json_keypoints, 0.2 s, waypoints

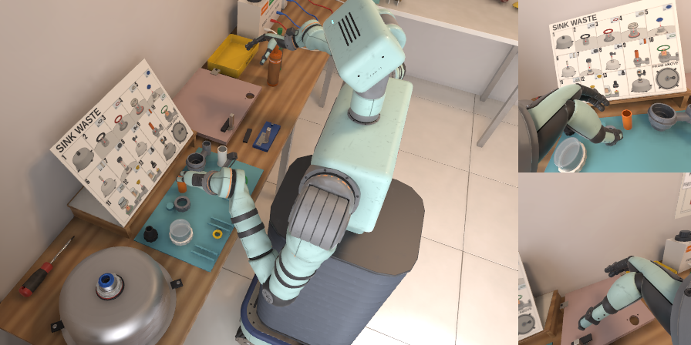R 421 -404 1057, 52 63 -58, 77 -64 0, 81, tips 13 -10 103, 18 89 104, 3 90 105. L 419 55 910, 29 -50 -82, -92 -37 -10, 46, tips 13 -10 105, 20 -69 105, 5 -69 106. Base. Camera 30 681 1839, 19 -61 -77, -93 -37 6
{"right": {"points": [358.4, -479.6, 1125.8, 382.6, -371.9, 1056.9, 459.9, -436.4, 1056.8], "thumb": [12.7, -10.4, 103.3], "index": [17.8, 89.0, 104.3], "middle": [3.4, 89.6, 105.3]}, "left": {"points": [384.5, 114.7, 1008.5, 388.2, 42.4, 907.2, 449.6, 67.1, 913.6], "thumb": [12.6, -9.9, 104.6], "index": [20.4, -68.9, 105.3], "middle": [5.4, -68.9, 105.8]}, "base": [0.0, 0.0, 0.000]}

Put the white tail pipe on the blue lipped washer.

{"right": {"points": [358.5, -479.8, 1125.9, 382.7, -372.2, 1056.8, 460.0, -436.6, 1056.9], "thumb": [12.6, -10.3, 103.3]}, "left": {"points": [378.5, 67.2, 1000.3, 381.9, -9.0, 901.9, 441.7, 19.5, 904.2], "thumb": [12.6, -9.5, 104.6], "index": [20.3, -69.1, 105.4], "middle": [5.4, -68.6, 105.8]}, "base": [0.2, -0.1, 0.000]}
